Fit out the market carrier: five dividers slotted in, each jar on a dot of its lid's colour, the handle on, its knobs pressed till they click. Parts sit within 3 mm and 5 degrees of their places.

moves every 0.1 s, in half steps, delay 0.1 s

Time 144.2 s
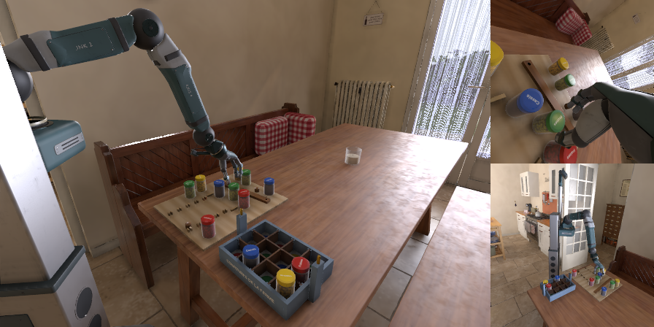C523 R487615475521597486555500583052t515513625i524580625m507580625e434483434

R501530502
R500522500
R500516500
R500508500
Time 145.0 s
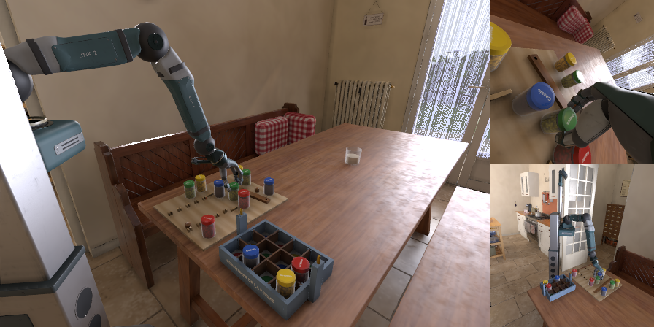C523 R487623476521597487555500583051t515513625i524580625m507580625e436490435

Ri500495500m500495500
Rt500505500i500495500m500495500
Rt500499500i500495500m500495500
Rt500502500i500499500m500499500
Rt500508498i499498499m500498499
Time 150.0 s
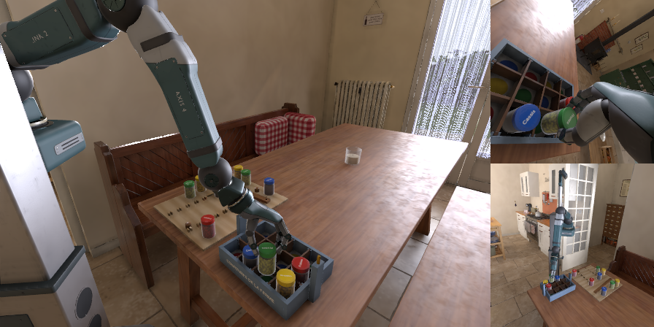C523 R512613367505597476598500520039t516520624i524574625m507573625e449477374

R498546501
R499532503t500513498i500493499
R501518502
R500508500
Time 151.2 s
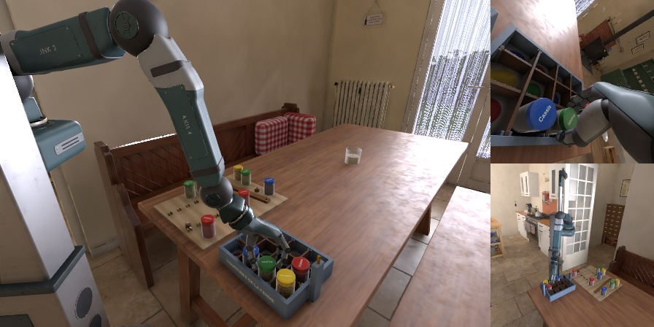C523 R512623368505597476598500520047t515515625i525578625m507578625e453488374

Rt500499500i499501500
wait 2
R500488500
R501472502
R503452512500498500500
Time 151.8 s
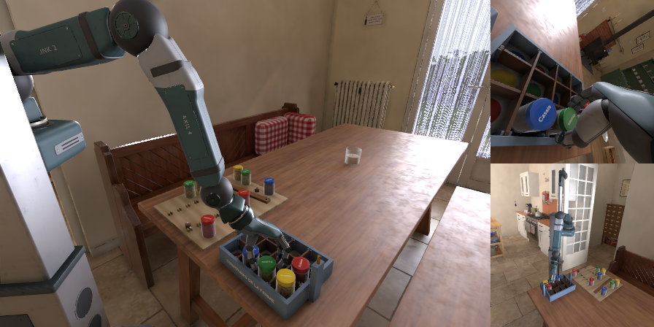C523 R512622368505597476598500520051t515514625i524580625m507580625e453487374

R508440527502496499500
R522454560504494500500
R532476591507492501500
R535492607509490500500
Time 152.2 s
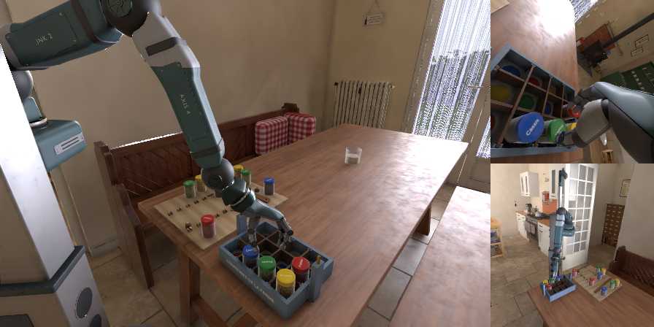C523 R514612374506597478597499523051t515514625i524580625m507580625e450479378

R531496612509490500500
R523496615510490502500
R520496617510490502500
R516496618509490500500
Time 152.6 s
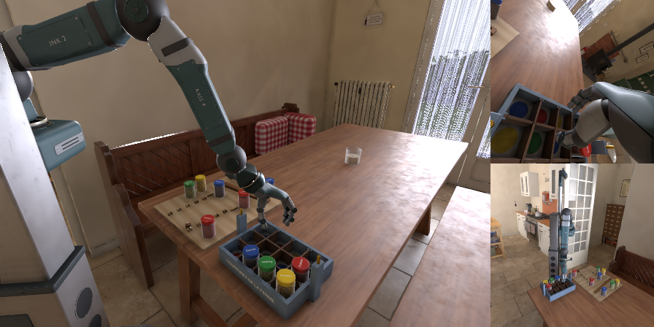C523 R521611396506599484596499529051t515514625i524580625m507580625e451480389

R512496618509490500500
R505496619508490503500
R499498620508490503500
R496496619508490503500
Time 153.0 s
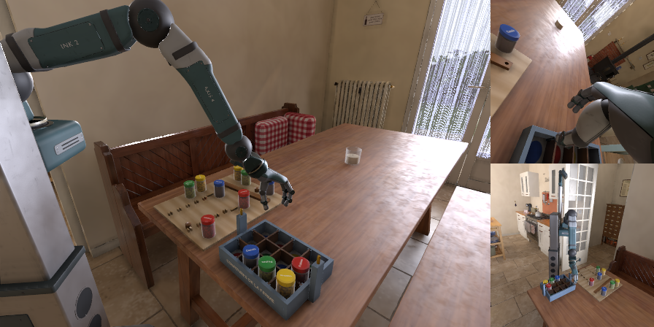C523 R524610421506599490593498536051t515514625i524580625m507580625e450483401

R492496619508492503500
R487496617508492503500
R482496617508490503500
R479496616508490503500
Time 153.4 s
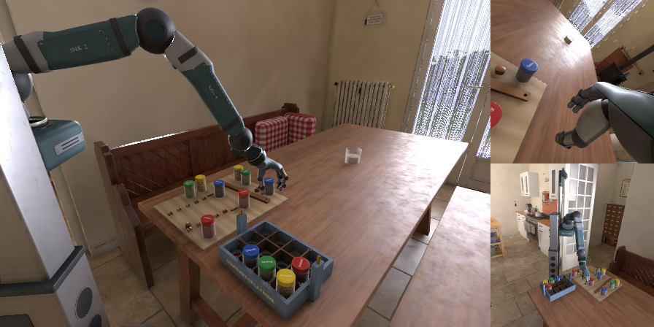C523 R522609445504600496591498542051t515514625i524580625m507580625e447486413

R474496614508492503500
R470498614506492504500
R465496614506490504500
R460496612506490504500
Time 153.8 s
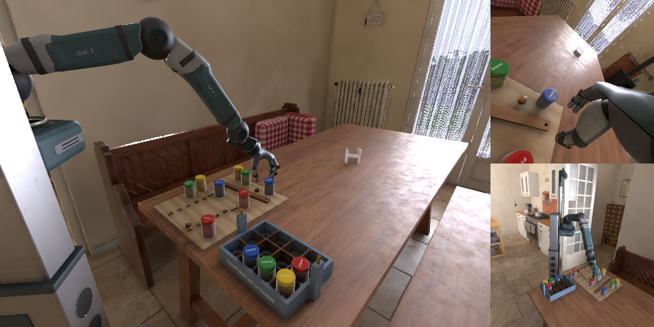C523 R517609469501600501588498548051t515514625i524580625m507580625e443489423

R457496611506492504500
R454498608507492506500
R452498604506492504500
R453498593504492505500
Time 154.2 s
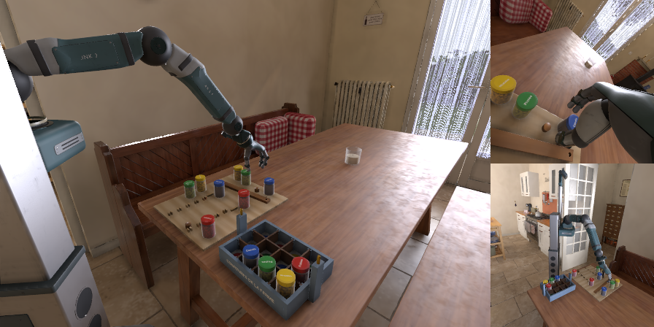C523 R509608491498600505584499554051t515514625i524580625m507580625e438493433

R457500578504494505500
R470512549504496503500
R485520525
R495516509
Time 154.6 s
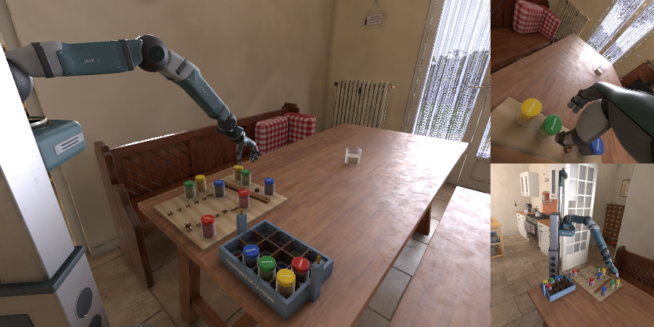C523 R500609507495600508582500557051t515514625i524580625m507580625e433497440

R499510503
R500504500
hold
R500502500
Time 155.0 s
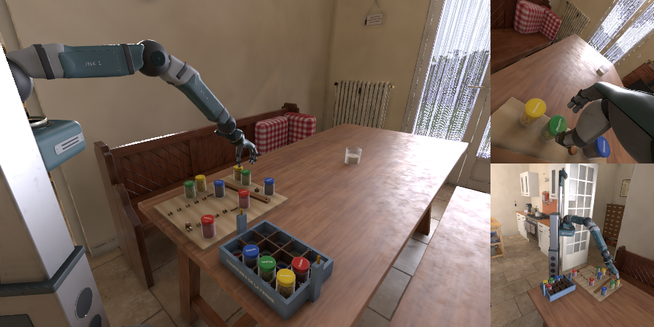C523 R500611508495600508582500558051t515514625i524580625m507580625e433500440

hold
hold
hold
R500508500
R501516502
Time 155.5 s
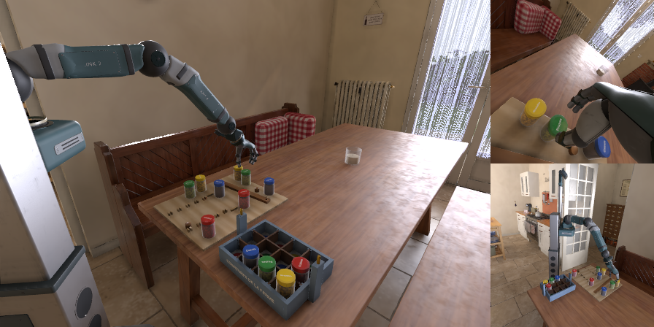C523 R500612508495600508582500558051t515514625i524580625m507580625e433500440

R499530503
R499536503
R498538501
R500530500
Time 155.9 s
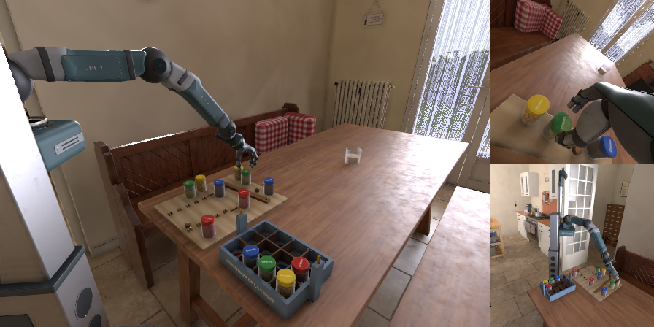C523 R500617509494600508582500558051t515514625i524580625m507580625e433506441

R500524500
R500516500
R500508500
hold
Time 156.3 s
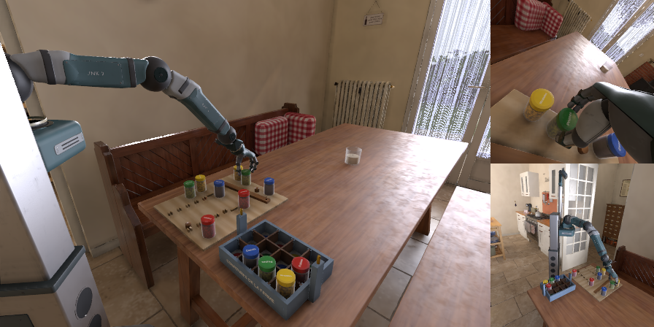C523 R500622509494600508582500558051t515514625i524580625m507580625e433511441

hold
Rt500506500i500495500m500495500
hold
Ri500495500m500495500
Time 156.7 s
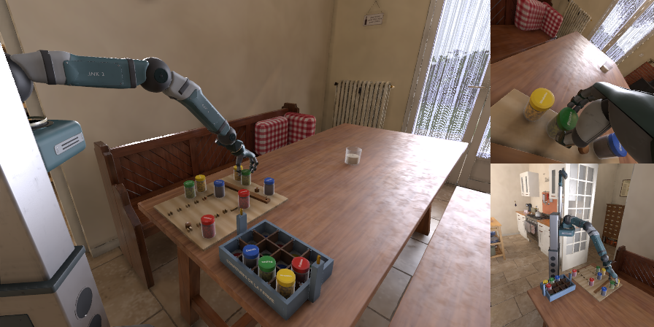C523 R500623509494600508582500558047t515516625i524578626m507578625e433511441

Rt500504500i500495500m500495500
R500500500t500501500i500499500m500499500
Rt500506499i500498499m500498499
Rt501511498i500496499m500497499
Rt501514497i499494499m500495498
hold
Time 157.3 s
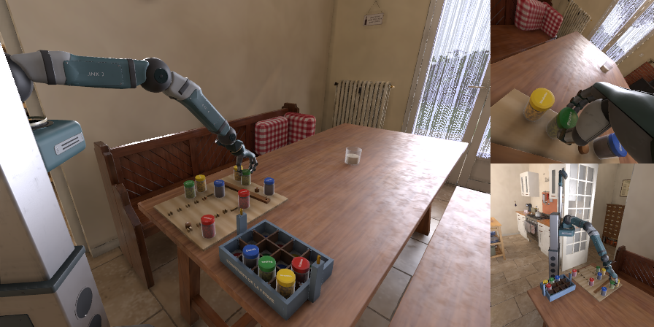C523 R500623509494600508582500558040t515520624i524575625m507575625e433511441

Ri499492499m499493499
hold
hold
R500486500
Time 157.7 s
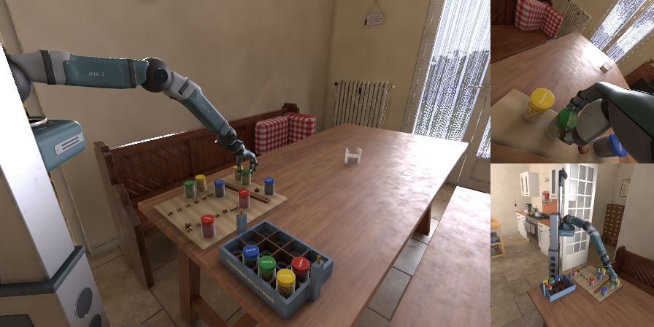C523 R500623509495600508582500558039t515520624i524574625m506574625e433511441

R501472497
R509456482500502500500
R520450462500506500500
R534458431500512500500
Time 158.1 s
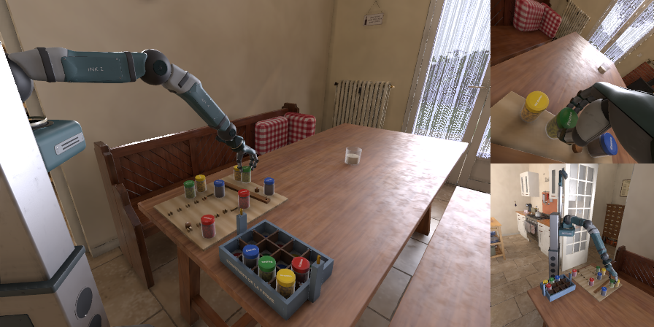C523 R501616506495600508582500557039t515520624i524574625m506574625e434506440

R542476407500516500500
R545486395498518501500
R544488391498518501500
R538486389500518500500
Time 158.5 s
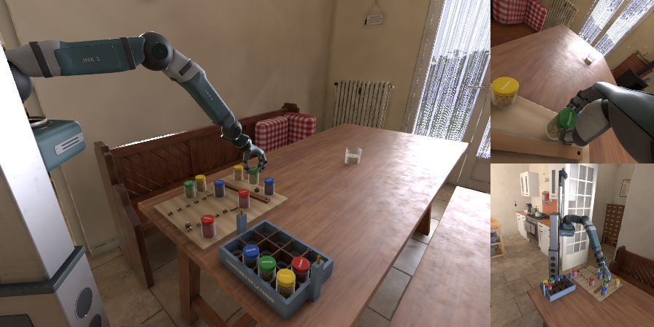C523 R510612488496600509588500547039t515520624i524574625m506574625e439496433

R535486386500518500500
R529486384500520500500
R527488383500520500500
R522488383498520501500
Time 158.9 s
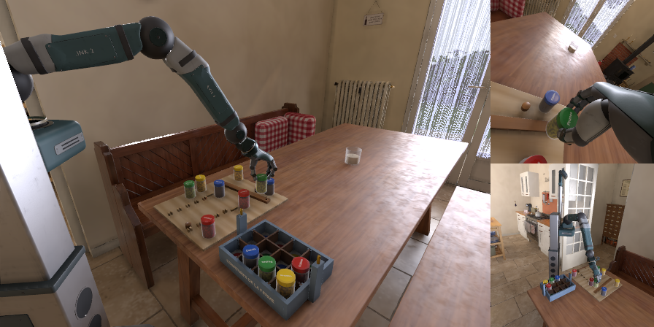C523 R516609464497599510594499534039t515520624i524574625m506574625e443488422

R518486383498518501500
R513486383498520501500t500513498m501494498
R508486381500520500500
R504486381500520500500
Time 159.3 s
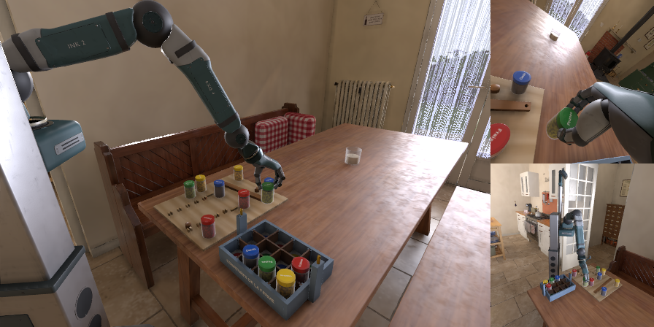C523 R520606441498600510598500520039t515520624i524574625m506574625e447482411

R501486380500520500500
R495486381498520501500
R490486381500520500500
R484486382500522500500
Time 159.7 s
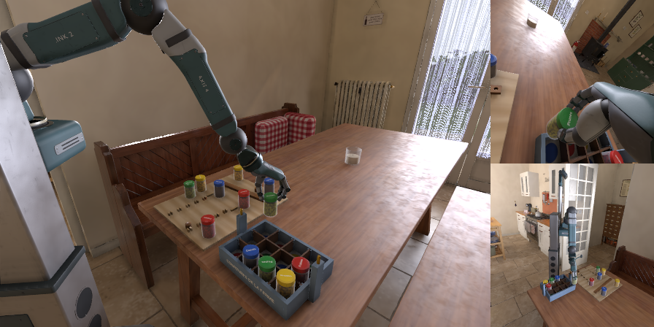C523 R519604416500600510600500506039t515520624i524574625m507574625e448476399

R480486383500522500500
R478486398498518501500
R479490413498516501500
R486500442500510500500
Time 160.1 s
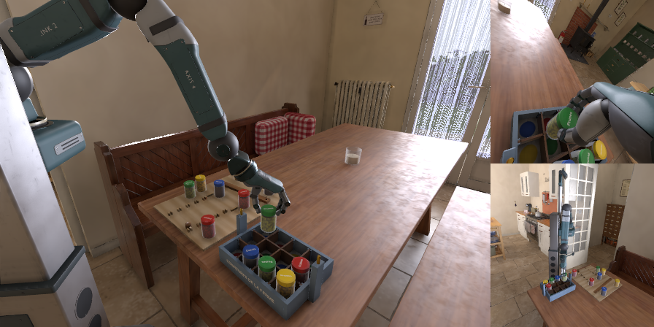C523 R515601394501600510600500491039t515520624i524574625m507574625e447471387

R491510467500506500500
R495512485
R499508494
R501504497
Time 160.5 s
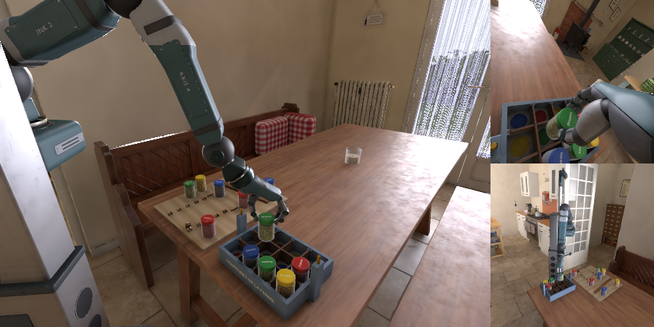C523 R513603388502600510599500487039t515520624i524574625m507574625e447470383

R500502500
hold
hold
hold
R500510500
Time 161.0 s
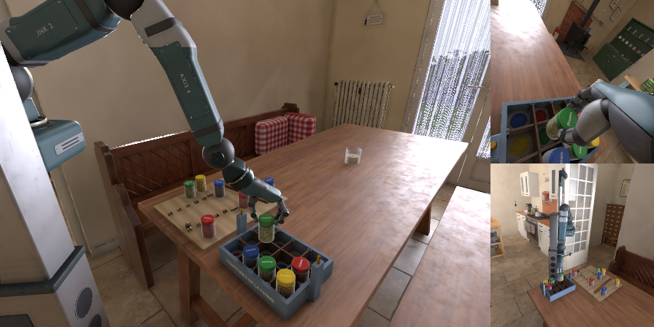C523 R513603388502600510599500487039t515520624i524574625m507574625e447471383

R500522500
R500540500t502514498i499494499
R500554500
R500560500
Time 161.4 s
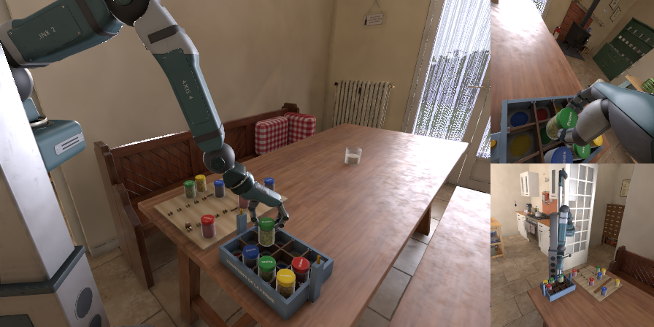C523 R514608388502600510599500487039t515520624i524574625m507574625e449475383

R500558500500500500500
R500546500
R497532499
R497518499
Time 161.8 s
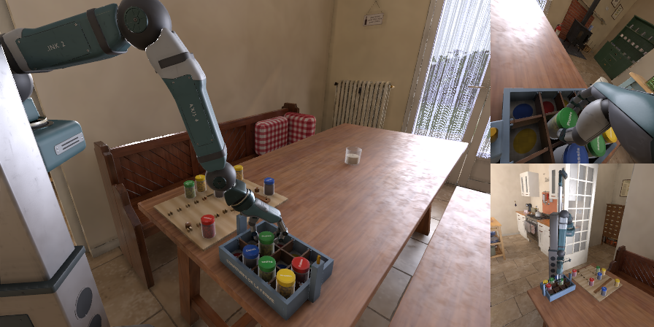C523 R514620388501600510599500487039t515520625i524574625m507574625e453485383

R500508500
R500504500
R500504500t501510498i499495499m500495498
Rt500503500i500498500m500498500
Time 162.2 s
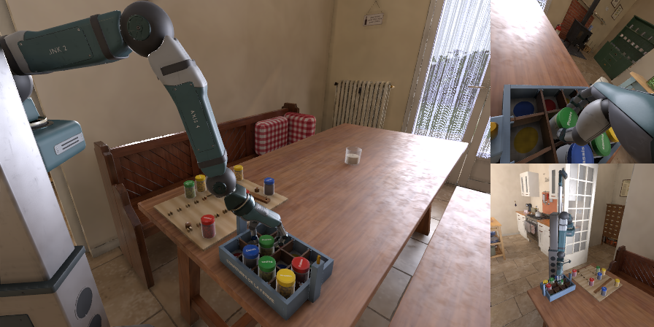C523 R514622388502600510599500487039t515520625i524574625m507574625e453488383

Rt500499500i500501500m500501500
Rt500497500i500503500m500503500
Rt500495500i500505500m500505500
Rt500495500i500506500m500506500
Ri500503500m500504500
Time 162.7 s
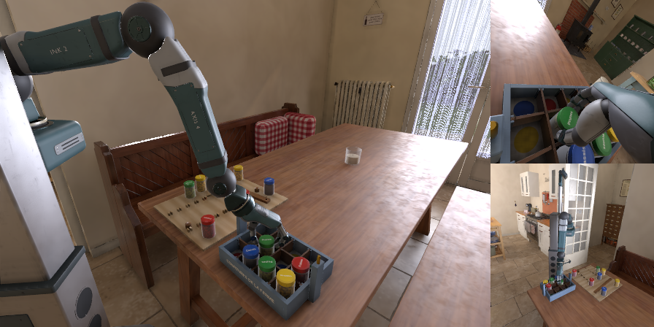C523 R514623388501600510599500487047t515516625i524578625m507577625e453488383

Rt500499500
hold
Rm500499500
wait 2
R500488500
R498472501
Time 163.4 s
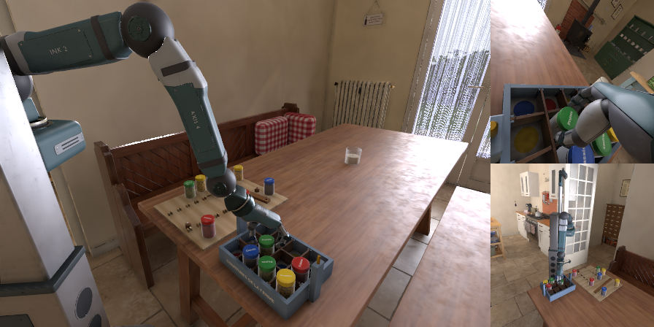C523 R514623388501600510599500487051t515514625i524580625m507580625e453488383

R498450505500498500500
R500434518498496501500
R497440550498486501500
R491458584496476500500
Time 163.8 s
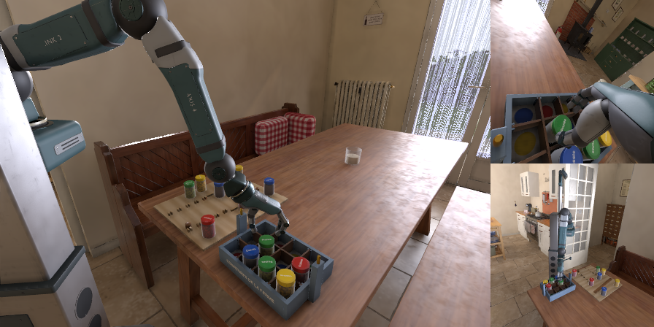C523 R513612391501600509599500490051t515514625i524580625m507580625e451480384

R487478608496470500500
R481492615496468500500
R475500616496468500500
R471500616495468498500
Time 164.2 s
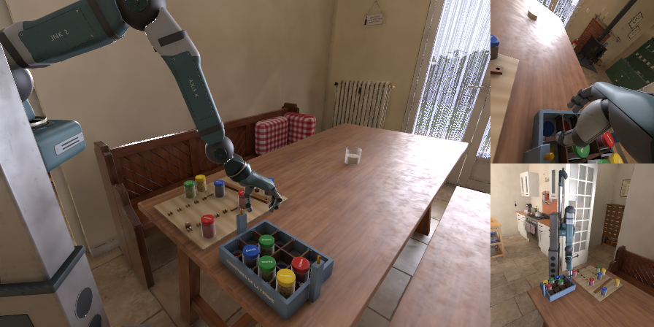C523 R510608412500600505599499511051t515514625i524580625m507580625e448475395

R466500616495468498500
R462500615495468498500
R455500612495468498500
R450500610495468498500
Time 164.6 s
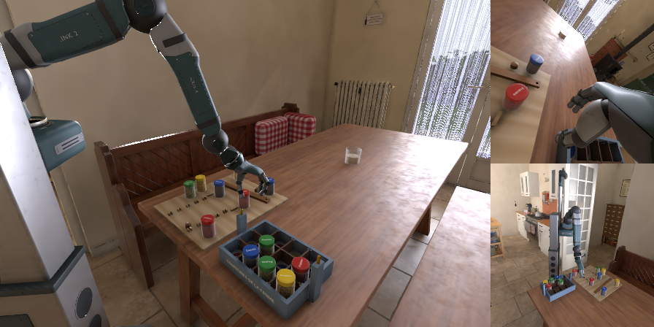C523 R503608435501600501594499534051t515514625i524580625m507580625e445474408

R445500608495470498500
R442500607495470498500
R439498604495468498500
R432498600496468497500
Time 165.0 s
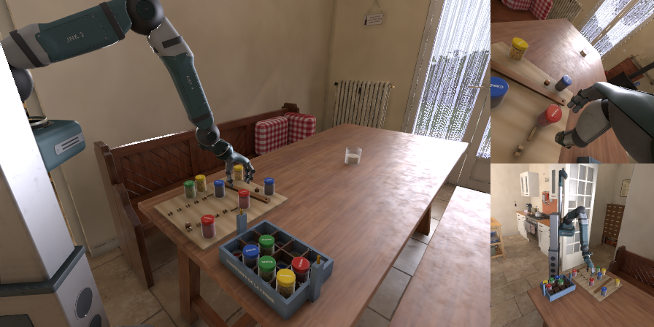C523 R492608456503600497584499554051t515514625i524580625m507580625e439474420

R429500598496468497500
R426500592496470497500
R432502581496472497500
R440504566496476497500
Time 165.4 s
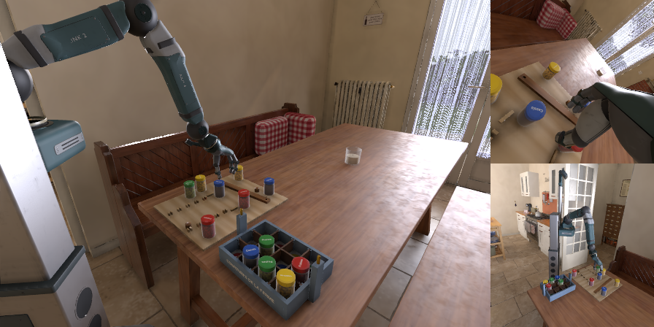C523 R478608475506600494570500572051t515514625i524580625m507580625e432474432

R460512541499486498500
R479518521500494500500
R491518509
R497510504
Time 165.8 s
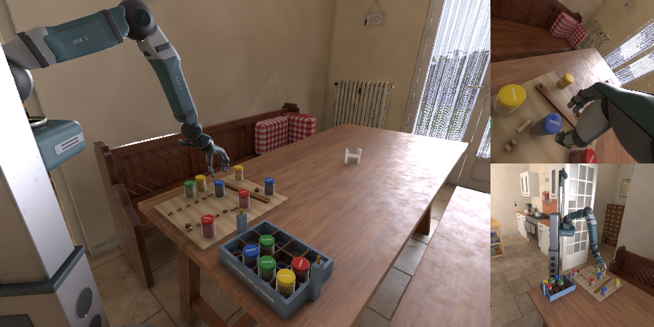C523 R471610482508600494563500578051t515514625i524580625m507580625e428476437

R498506501
hold
hold
hold
hold
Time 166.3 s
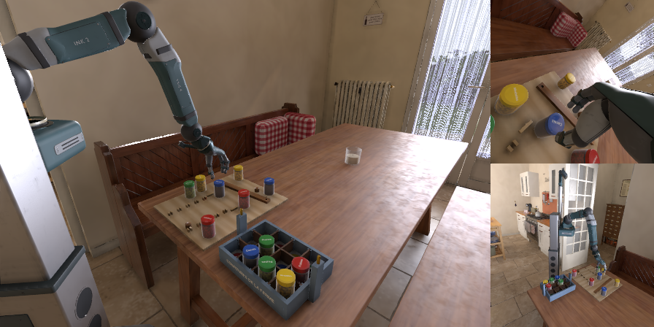C523 R471612483507600494563500578051t515514625i524580625m507580625e428477438

R500508500
R500518500
R500530500
R500538500
R500538500
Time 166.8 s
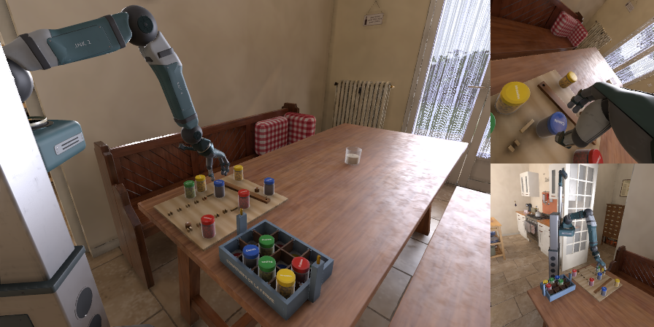C523 R471615483507600494563500578051t515514625i524580625m507580625e429480439

R498530501
R501522502
R500516500
R500508500
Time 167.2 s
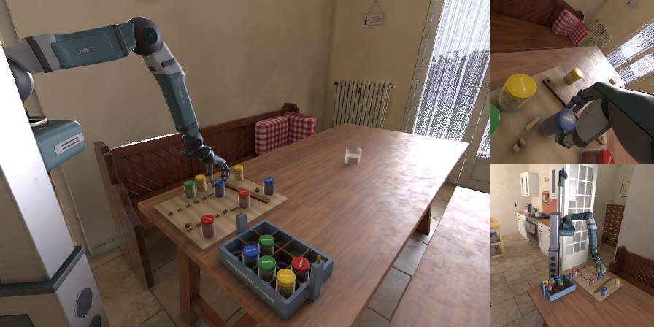C523 R471622483507600494563500578051t515514625i524580625m507580625e430486440

hold
hold
Rt500505500i500495500m500495500
hold
Rt500505500i500495500
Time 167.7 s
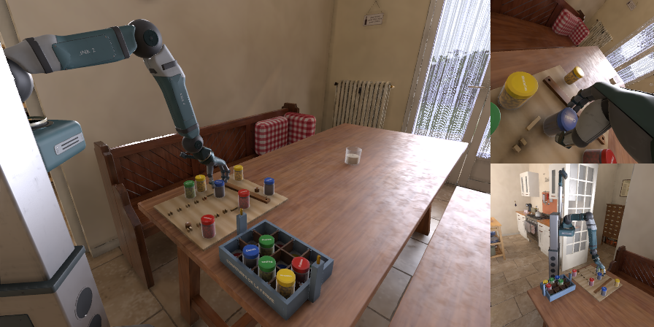C523 R471623483507600494563500578050t515514625i524579625m507579625e430487440

Rt500505500i500495500m500495500
Rt500499500i500495500
Rt500502500i500499500m500499500
Rt500508498i499498499m499498499
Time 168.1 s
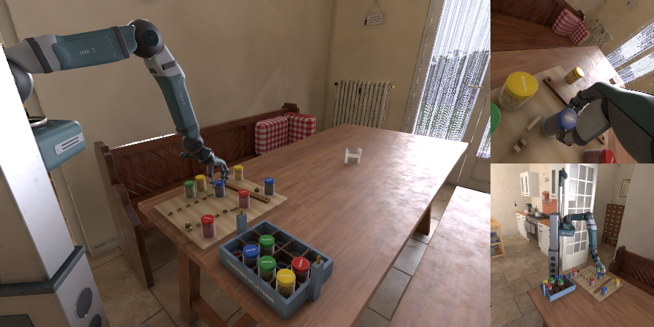C523 R471623483507600494563500578042t515516625i524573626m507573625e430487440

Rt501514498i499496499m499497499
Rt501515497i499494499m499495498
Ri500492499m500493498
hold
